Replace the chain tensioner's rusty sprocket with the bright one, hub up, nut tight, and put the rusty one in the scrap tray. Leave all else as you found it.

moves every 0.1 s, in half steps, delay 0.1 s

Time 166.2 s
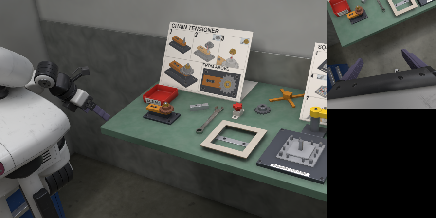C531 R420694573546583530568488427110e323700574

hold
B505500500
B518500500
B534500500
B545500500
B548500500
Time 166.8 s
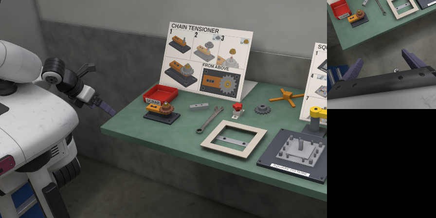C531 R428694582546583530568488427110e331700583

B542500500
B528500500
B511500500
hold
hold
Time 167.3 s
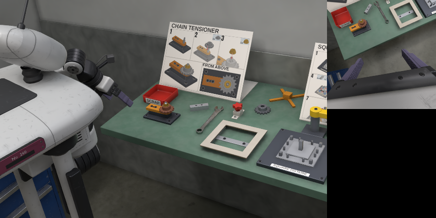C531 R437694591546583530568488427110e340700592

hold
hold
hold
R501502502500504500460
R515510517498526505460e498506501
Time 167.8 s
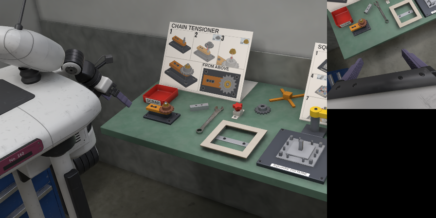C531 R437695591547583529567488427110e340700592

R527518533496552511460e518522523
R537526549496574515500e535526541
R542532559497588517460e550510547
R545534565501594520460e548482543
R543536566503596521460e553454541
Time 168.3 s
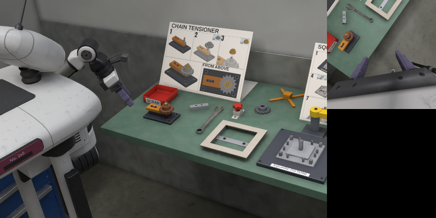C531 R445701603544590498515491402070e347704599

R541536569507598519471e557430534
R540534572511598517500e563414529
R539534575514596515500e574418528
R540534576517596512500e583434528
R540534578520598508500e587448527
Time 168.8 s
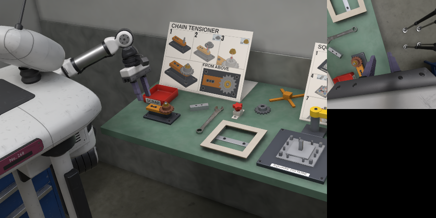C531 R457711622516596477432494427034e364686608

R541532580521600506500e587474528
R542530582522598505500e582492527
R545532583522598500500e571492519
R546530580522596496500e559500516
R543528575520590495500e547516515
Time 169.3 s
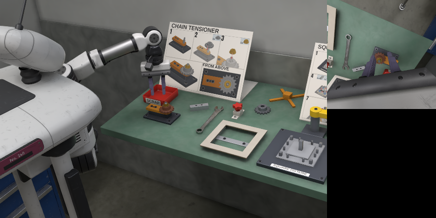C531 R468720643497599490400498509034e386680615

R536522560514570493500
R526514540510548493500
R514504520506526495500
hold
hold
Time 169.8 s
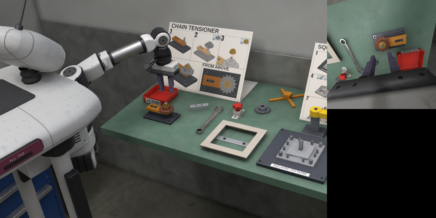C531 R475725654500600499415500553034e395684618

R498500501
hold
hold
R494520496500502500500
R488542493
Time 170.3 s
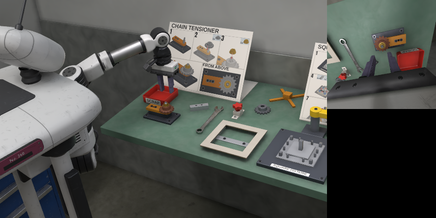C531 R475725654500600500415500553034e394684618

R487550491500502500500
R488548493500502500500
R491542495
R497534499
R500518500
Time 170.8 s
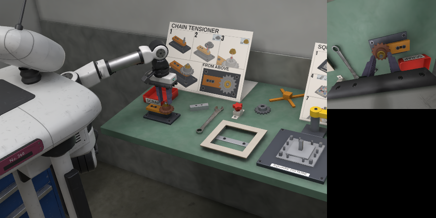C531 R472738652500600500416500555034e389691619

R500506500
hold
hold
R500500500500500500466
hold
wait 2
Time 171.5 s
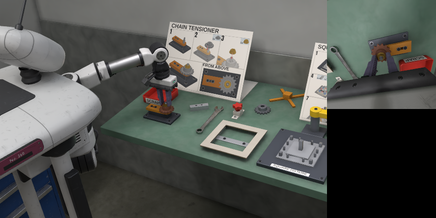C531 R472739652500600500416500555019e389691619

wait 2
R498500501500498500500
R498500501500488500500
R498500501500476500500
R499500503500460500500
R499500503500444500500
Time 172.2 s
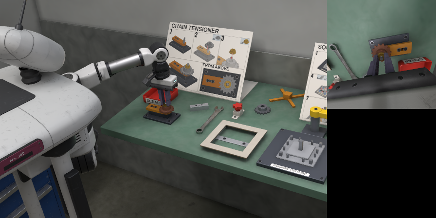C531 R472739652500600500411500545016e389690619

R499500503500420500500
R499500503500398500500
R498500501502388499500
R498500501502386499500
R498500501499388498500
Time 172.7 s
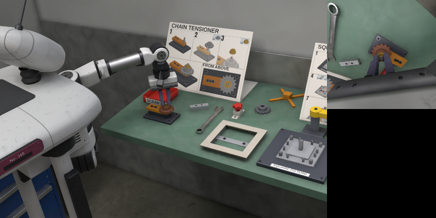C531 R472739652500600500404500474016e389688618

R498500501499388498500
R498500501502386499500
R498500501502386499500
R498500501500386500500
R496500502500386500500
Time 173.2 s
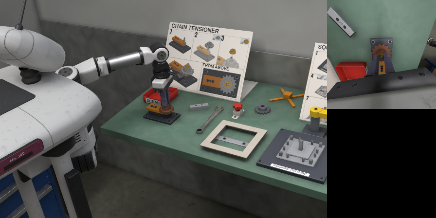C531 R473738652500600500484500401016e389682617

R496500502501386497500
R496500502502386499500
R498500501500388500500
R498500501500388500500e501492497
R498500501500386500500e498502501
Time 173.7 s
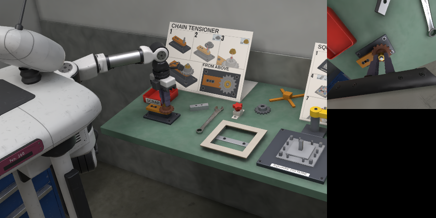C531 R473738652500600500570500429016e390677615

R498500501500386500500
R498500501499386498500e497500499
R498500501499386498500e496508502
R498500501500388500500
R498500501502388499500e497498499
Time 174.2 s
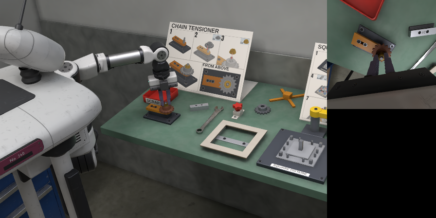C531 R472738652500600500594500535016e390677615

R498500501502388499500e496506502
R498500501500388500500
R498500501499388498500
R498500501501394497500
R498500501500434500500
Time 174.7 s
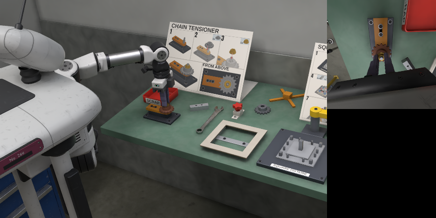C531 R472738652500600500527500596016e390676615

R498500501500476500500
hold
hold
R498500501501500502510
R498500501501500502509
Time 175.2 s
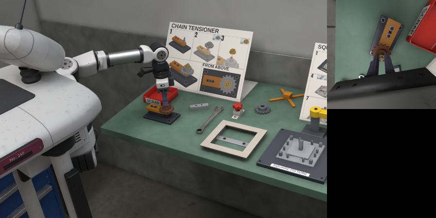C531 R472738652500600500498500600016e390673614

hold
hold
hold
hold
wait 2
R500500500500508500500
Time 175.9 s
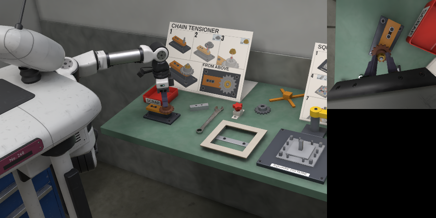C531 R472738652500600500498500600025e390673614

R500500500500546500500
R500500500500588500500
R500500500500608500500
R502500499500610500500e495530509
R502500499501610502500
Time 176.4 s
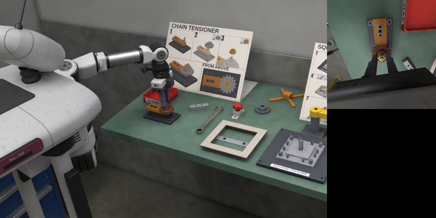C531 R472738652500600500558500581025e389678616

R500500500501610502500
R500500500501610502500
R500500500500610500500
R502500499498612501500
R500500500499612503500
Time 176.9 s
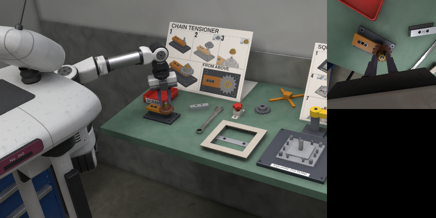C531 R472738652500600500600500503025e389683617

R500500500501610502500
R500500500500610500500
R500500500500610500500
R500500500501610502500
R500500500501610502500
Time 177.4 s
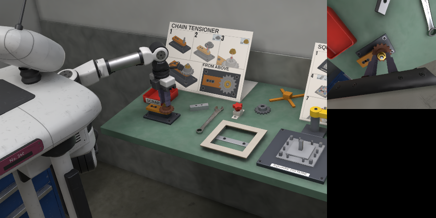C531 R472738652500600500545500411025e389688618

R500500500500610500500
R500500500498610501500
R500500500499612503500
R503500501501612502500
R500500500500610500500
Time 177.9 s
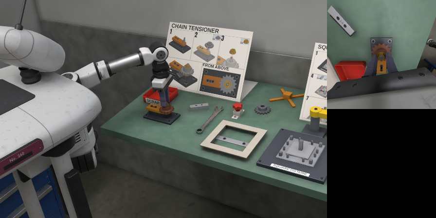C531 R472738652500600500456500410025e389691619

R500500500500610500500
R500502500501610502500
R500502500501610502500
R500500500501610502500
R500498500501610502500
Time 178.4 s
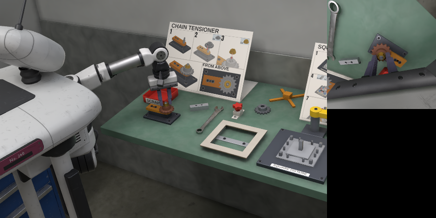C531 R472738652500600500400500502025e389694619

R502500499499612503500
R500500500499612503500
R500500500500602500500
R500500500500564500500
R500500500500524500500
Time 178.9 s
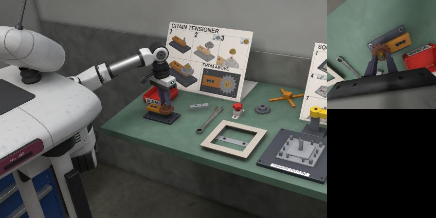C531 R472738652500600500440500580025e389696620

hold
hold
R500500500500500500475
hold
hold
hold
